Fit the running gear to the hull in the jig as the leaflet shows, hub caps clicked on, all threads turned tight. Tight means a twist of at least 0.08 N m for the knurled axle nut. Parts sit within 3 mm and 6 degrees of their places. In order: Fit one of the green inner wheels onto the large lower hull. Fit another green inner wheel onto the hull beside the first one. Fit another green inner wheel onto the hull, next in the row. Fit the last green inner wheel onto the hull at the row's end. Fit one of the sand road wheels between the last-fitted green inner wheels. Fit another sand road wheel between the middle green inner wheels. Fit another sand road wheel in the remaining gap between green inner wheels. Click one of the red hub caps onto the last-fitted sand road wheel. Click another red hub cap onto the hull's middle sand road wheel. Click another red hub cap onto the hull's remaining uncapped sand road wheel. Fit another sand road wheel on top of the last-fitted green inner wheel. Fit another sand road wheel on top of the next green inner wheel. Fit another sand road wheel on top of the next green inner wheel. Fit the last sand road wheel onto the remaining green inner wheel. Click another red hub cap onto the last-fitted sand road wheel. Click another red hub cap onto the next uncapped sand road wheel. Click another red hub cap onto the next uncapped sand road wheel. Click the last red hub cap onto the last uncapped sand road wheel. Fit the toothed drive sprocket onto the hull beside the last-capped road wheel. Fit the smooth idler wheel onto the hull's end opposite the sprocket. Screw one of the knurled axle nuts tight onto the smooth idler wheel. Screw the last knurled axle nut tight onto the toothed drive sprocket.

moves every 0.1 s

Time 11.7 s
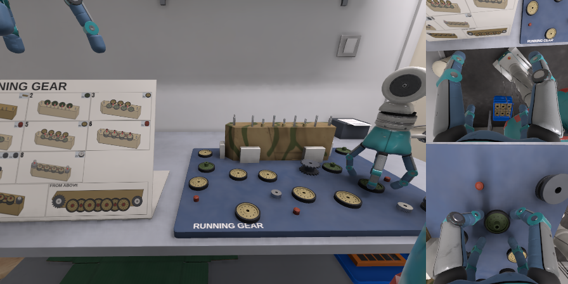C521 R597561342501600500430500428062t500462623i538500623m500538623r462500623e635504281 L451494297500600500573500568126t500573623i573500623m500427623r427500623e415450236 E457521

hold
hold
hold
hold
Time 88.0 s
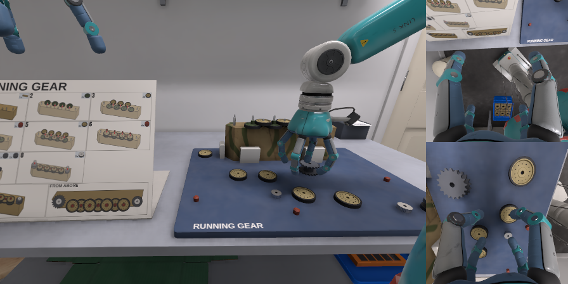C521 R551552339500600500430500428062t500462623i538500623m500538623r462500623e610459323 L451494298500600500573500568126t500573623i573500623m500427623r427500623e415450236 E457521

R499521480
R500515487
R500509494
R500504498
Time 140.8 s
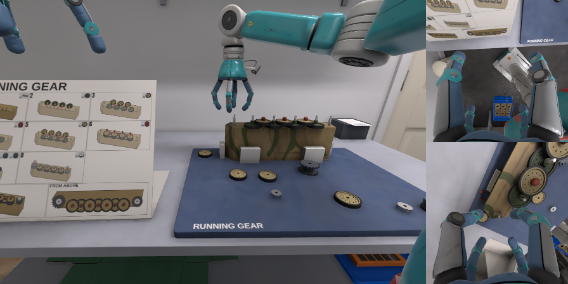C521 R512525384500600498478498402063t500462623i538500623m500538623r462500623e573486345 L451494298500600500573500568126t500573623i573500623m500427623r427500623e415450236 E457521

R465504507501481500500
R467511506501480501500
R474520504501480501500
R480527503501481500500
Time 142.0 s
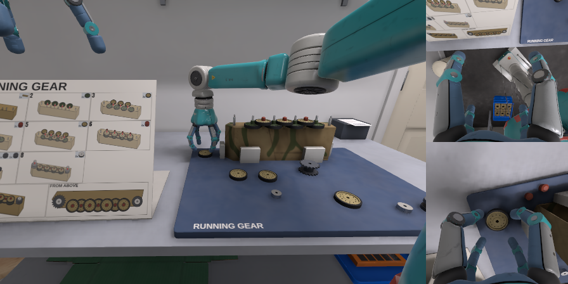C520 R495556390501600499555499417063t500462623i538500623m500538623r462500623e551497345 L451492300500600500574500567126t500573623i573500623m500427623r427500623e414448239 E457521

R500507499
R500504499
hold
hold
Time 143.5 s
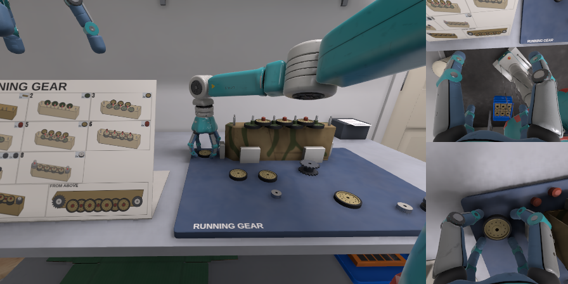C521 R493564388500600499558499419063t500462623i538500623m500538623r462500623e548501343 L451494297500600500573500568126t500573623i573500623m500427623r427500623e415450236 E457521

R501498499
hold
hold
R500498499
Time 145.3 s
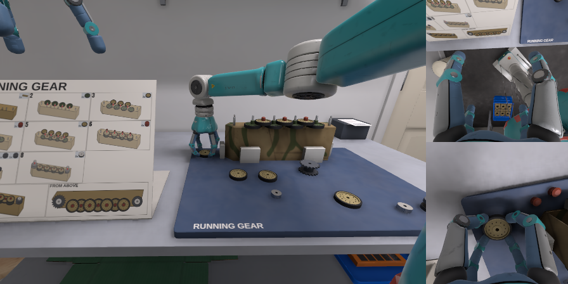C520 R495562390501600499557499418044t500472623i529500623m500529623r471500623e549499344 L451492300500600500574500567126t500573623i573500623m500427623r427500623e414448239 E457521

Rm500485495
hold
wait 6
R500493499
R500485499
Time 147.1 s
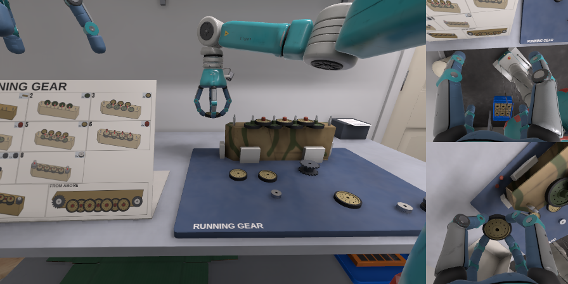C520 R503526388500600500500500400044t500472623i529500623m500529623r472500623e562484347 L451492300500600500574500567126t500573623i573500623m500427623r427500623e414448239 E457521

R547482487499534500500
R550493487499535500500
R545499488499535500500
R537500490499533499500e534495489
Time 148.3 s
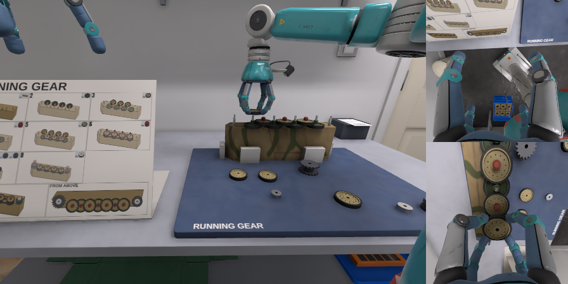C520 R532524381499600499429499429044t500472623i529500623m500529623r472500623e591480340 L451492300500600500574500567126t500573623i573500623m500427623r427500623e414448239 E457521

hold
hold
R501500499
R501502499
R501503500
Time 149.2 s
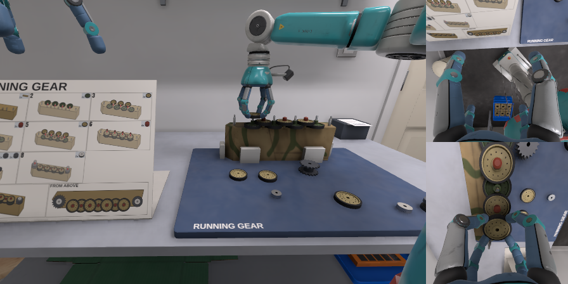C521 R530529379499600499430499428044t500472623i528500623m500529623r472500623e590483339 L451494298500600500573500568126t500573623i573500623m500427623r427500623e415450236 E457521

R501504500
R501504499
R501504499
hold
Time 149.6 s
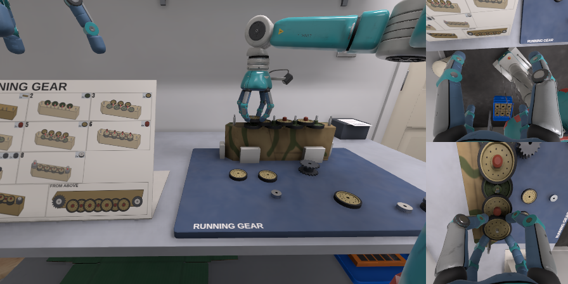C521 R530531379499600499430499428044t500472623i528500623m500529623r472500623e590484339 L451494298500600500573500568126t500573623i573500623m500427623r427500623e415450236 E457521

hold
Rt500508498i489500497m500489497r511500497
Rt500503499i496500499m500496499r504500499
Rt500499500i501500500m500501500r499500500
R501498500t500498500i502500500m500502500r498500500
R501493499t500497500i503500500m500503500r497500500
R500487497t500496500i504500500m500504500r496500500
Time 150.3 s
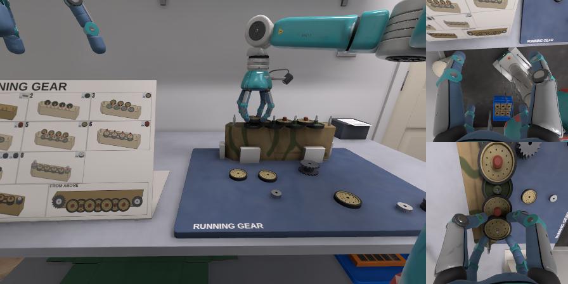C521 R530531379499600499430499428048t500470623i530500623m500531623r469500623e590484339 L451494298500600500573500568126t500573623i573500623m500427623r427500623e415450236 E457521

R494483487500499500500t500493500i507500500m500506500r493500500
R487483476500498500500t500494500
R480489464500497500500
R477500457i502500500m500502500
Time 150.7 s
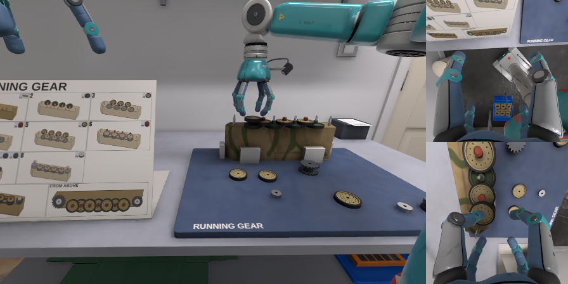C521 R525525370500600499432499426061t500463623i537500623m500537623r463500623e590482339 L451494298500600500573500568126t500573623i573500623m500427623r427500623e415450236 E457521

R480519461500498500500t500499500
R485536471500498500500
R491546482500498500500
R496550490500498500500
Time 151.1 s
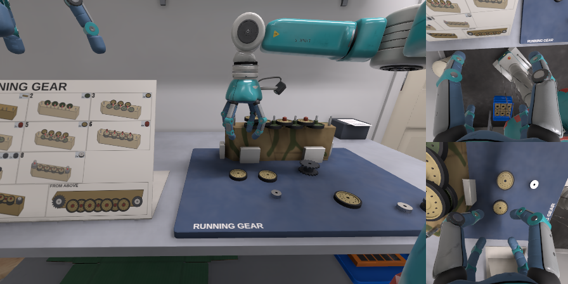C521 R518539357500600500434500425063t500462623i538500623m500538623r462500623e588489339 L451494298500600500573500568126t500573623i573500623m500427623r427500623e415450236 E457521

R498547493500497500500
R498540495
R499529497
R500519498501499500500
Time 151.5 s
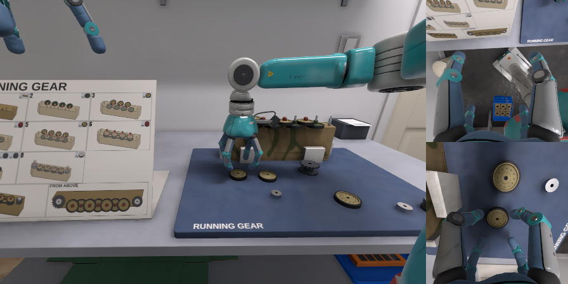C521 R517556355500600499436500423063t500462623i538500623m500538623r462500623e587498338 L451494298500600500573500568126t500573623i573500623m500427623r427500623e415450236 E457521

R500511498
R501505499
R501501500
hold
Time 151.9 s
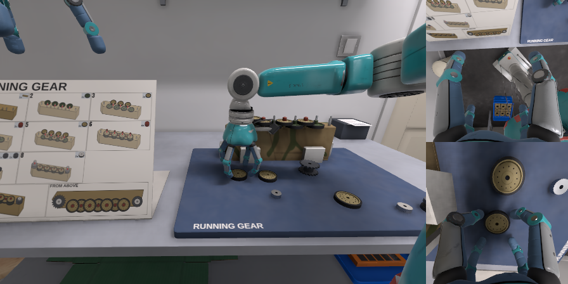C521 R517560355500600500437501422063t500462623i538500623m500538623r462500623e587500338 L451494298500600500573500568126t500573623i573500623m500427623r427500623e415450236 E457521

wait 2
R501500499
R501503500
R501504500
R501504499
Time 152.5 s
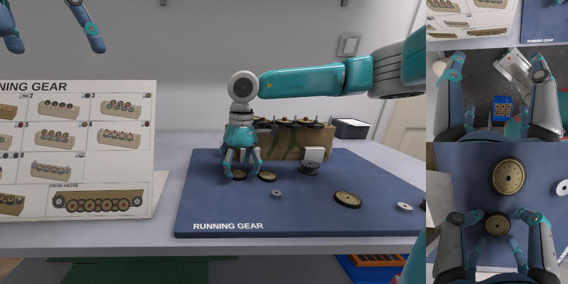C521 R517562355500600500437501422063t500462623i538500623m500538623r462500623e587501337 L451494298500600500573500568126t500573623i573500623m500427623r427500623e415450236 E457521

R501504499
R501504500
R501504500
R501504499
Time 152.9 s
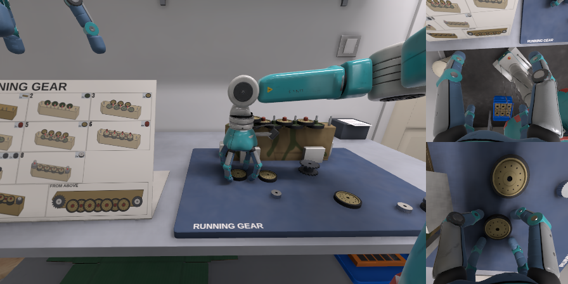C521 R517564355500600500437500422063t500462623i538500623m500538623r462500623e587502337 L451494298500600500573500568126t500573623i573500623m500427623r427500623e415450236 E457521

R500499499
hold
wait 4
Ri499500500r501500500
R501498499t500505500i495500500m500495500r505500500
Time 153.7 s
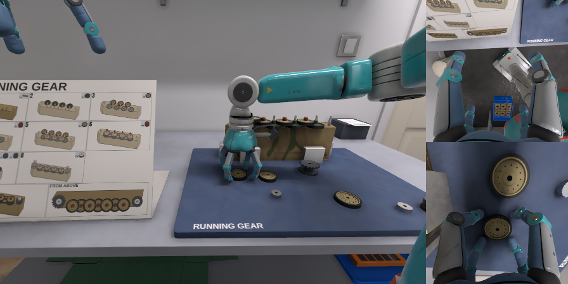C521 R517564355500600500437500422063t500462623i538500623m500538623r462500623e587502337 L451494298500600500573500568126t500573623i573500623m500427623r427500623e415450236 E457521

hold
R501498500t500505500i495500500m500495500r505500500
Rt500505500i495500500m500495500r505500500
Rt500505500i495500500m500495500r505500500
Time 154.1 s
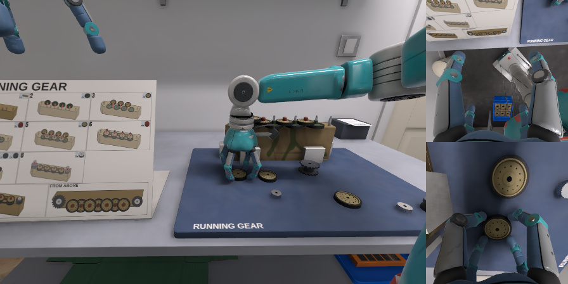C521 R517564355500600500437500422051t500468623i532500623m500532623r468500623e587502337 L451494298500600500573500568126t500573623i573500623m500427623r427500623e415450236 E457521

Rt500505500i495500500m500495500r505500500
Rt500505500i495500500m500495500r505500500
Rt500502499i497500499m500497499r503500499
Rt500505498i492500497m500491497r508500497
Rt500509496i486500495m500486495r514500495
Rt500510497i485500495m500485495r515500495
Rt500510497
hold
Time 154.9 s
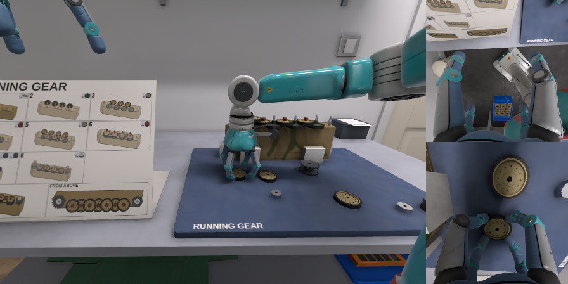C521 R517564355500600500437501422043t500472623i528500623m500529623r472500623e587501337 L451494298500600500573500568126t500573623i573500623m500427623r427500623e415450236 E457521

hold
R501493499
R501487499
R503477502500501500500
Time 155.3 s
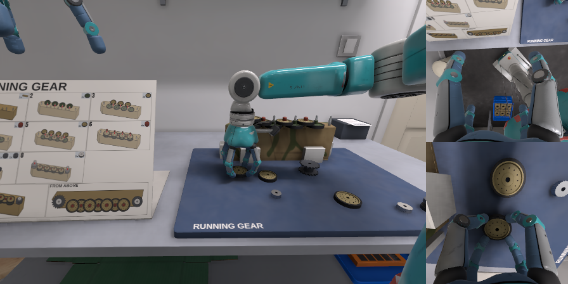C521 R517561355500600500437500422043t500472623i528500623m500529623r472500623e587500337 L451494297500600500573500568126t500573623i573500623m500427623r427500623e415450236 E457521

R505467504499502500500
R507458506499502500500
R510453508500502501500
R513452511
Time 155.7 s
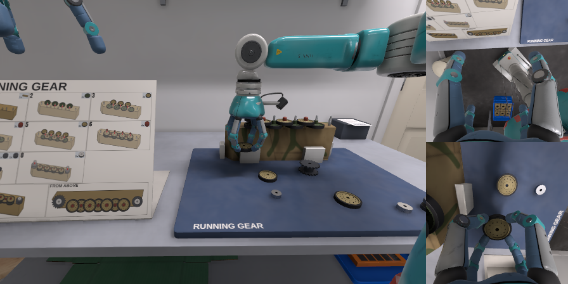C520 R523540360500600500434500425043t500472623i528500623m500529623r472500623e592489339 L451492300500600500574500567126t500573623i573500623m500427623r427500623e414448239 E457521

R516454513499501500500
R522459518499502500500
R528466523500502500500
R533476527500502500500
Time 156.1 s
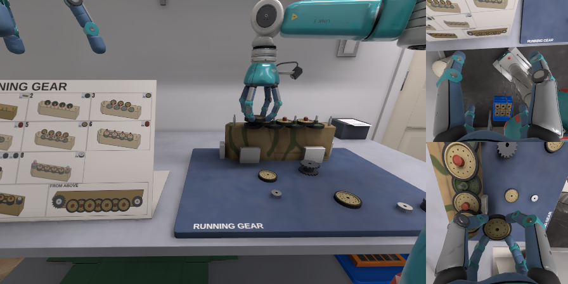C521 R530527365500600499433499426043t500472623i528500623m500529623r472500623e596480336 L451494298500600500573500568126t500573623i573500623m500427623r427500623e415450236 E457521

R535484529500502500500
R533491527500502500500
R527496522500502500500
R518500515
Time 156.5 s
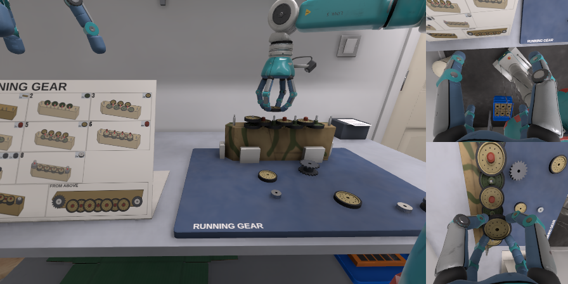C521 R544523378499600498431498428043t500472623i528500623m500529623r472500623e601474333 L451494298500600500573500568126t500573623i573500623m500427623r427500623e415450236 E457521

R511503509
R506504504
R502504501
R500503499
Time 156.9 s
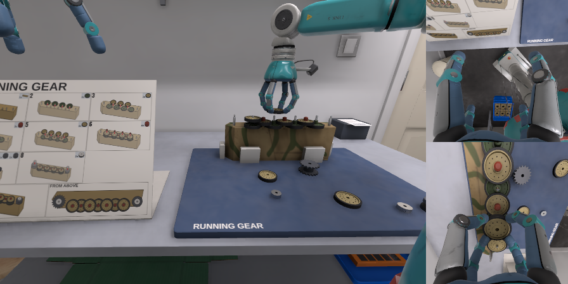C521 R546526380499600499431498428043t500472623i528500623m500529623r472500623e601475333 L451494297500600500573500568126t500573623i573500623m500427623r427500623e415450236 E457521

R500502499
hold
hold
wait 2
R500500500
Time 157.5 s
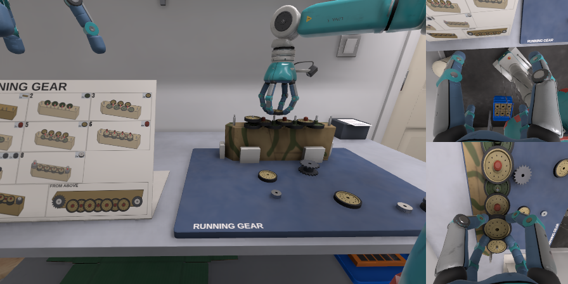C521 R546526380499600499431499428043t500472623i528500623m500529623r472500623e601475333 L451494298500600500573500568126t500573623i573500623m500427623r427500623e415450236 E457521

R500502500
R501504500
R501504499
R501504499
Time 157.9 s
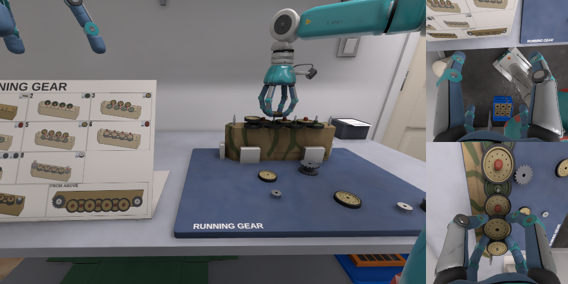C521 R546528380499600499431499428043t500472623i528500623m500529623r472500623e601476333 L451494297500600500573500568126t500573623i573500623m500427623r427500623e415450236 E457521

R501499500
R501498500
hold
R500499499
R500499499
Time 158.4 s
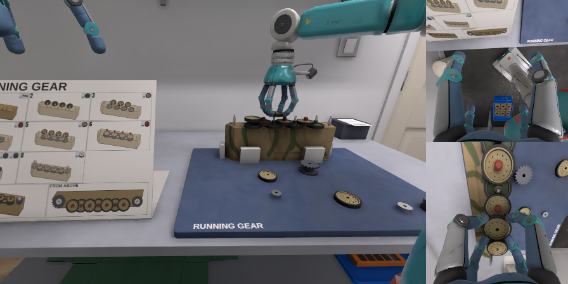C521 R546528380499600499431499428043t500472623i528500623m500529623r472500623e601476333 L451494297500600500573500568126t500573623i573500623m500427623r427500623e415450236 E457521

hold
R500498499
R500496499
R500495499
R501495500
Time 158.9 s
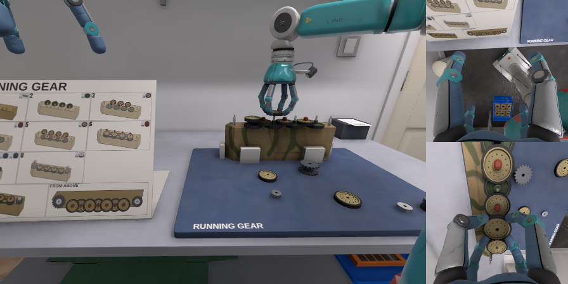C521 R546527380499600499431499428043t500472623i528500623m500529623r472500623e601475333 L451494298500600500573500568126t500573623i573500623m500427623r427500623e415450236 E457521

R501496500
hold
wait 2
R500500499
R500501499
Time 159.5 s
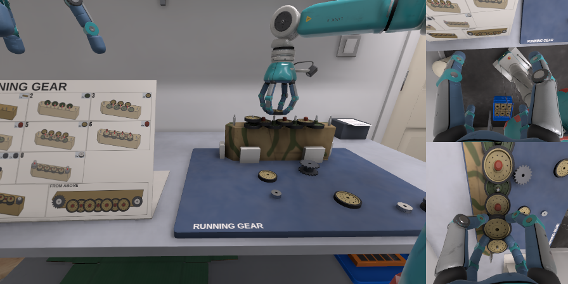C521 R546526380499600499431499428043t500472623i528500623m500529623r472500623e601475333 L451494298500600500573500568126t500573623i573500623m500427623r427500623e415450236 E457521

R500503499
R500504499
R501504499
R501504499
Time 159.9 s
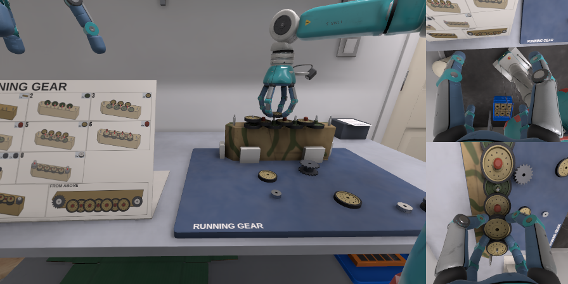C521 R546528379499600499431499428043t500472623i528500623m500529623r472500623e601476333 L451494298500600500573500568126t500573623i573500623m500427623r427500623e415450236 E457521

R501504499
R501504500
R501504500
R501505500
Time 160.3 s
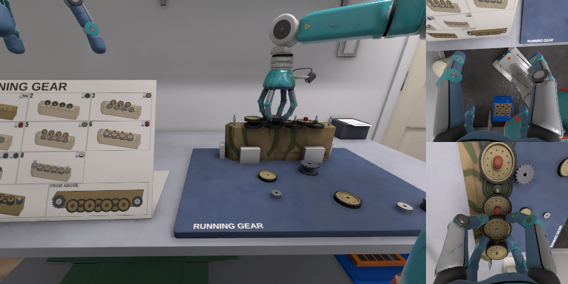C521 R546530380499600499431498428043t500472623i528500623m500529623r472500623e601477333 L451494298500600500573500568126t500573623i573500623m500427623r427500623e415450236 E457521

hold
hold
R501499500
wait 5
Rt500506498i491500497m500491497r509500497
R501498499t500501500i498500500m500498500r502500500
Rt500499500i501500500m500501500r499500500
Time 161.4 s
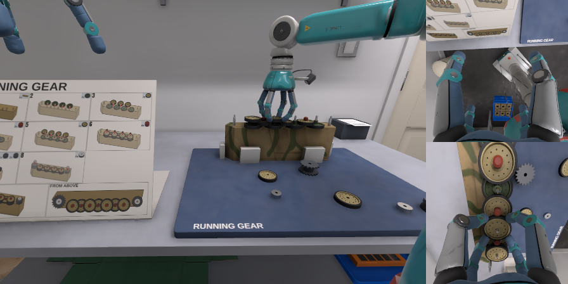C521 R546531379499600499431499428045t500471623i529500623m500530623r470500623e601477333 L451494298500600500573500568126t500573623i573500623m500427623r427500623e415450236 E457521

R501498500t500497500i502500500m500502500r498500500
R500493499t500496500i503500500m500503500r497500500
R499488497t500494500i506500500m500506500r494500500
R496485486t500493500i507500500m500506500r493500500
